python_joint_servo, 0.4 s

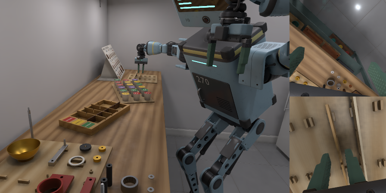R joints 123 114 -95 56 -89 87 -119, 97 -845 63, 0 1 -100, 87 -50 0, 26. L joints 17 127 42 114 132 -94 44, 385 310 328, 0 0 -100, 0 100 0, 110. Torso joints 341. Base. Camera 887 750 421, -44 -84 -31, -89 45 5
right.servo_j([2.153, 1.998, -1.653, 0.970, -1.548, 1.523, -2.081])
right.gripper.move(0.026)
left.servo_j([0.305, 2.214, 0.726, 1.996, 2.302, -1.633, 0.767])
left.gripper.move(0.110)
torso.move(0.341)
base.move(0.000, 0.000, 0.000)

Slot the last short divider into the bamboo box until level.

right.servo_j([2.189, 1.985, -1.784, 0.946, -1.501, 1.435, -2.093])
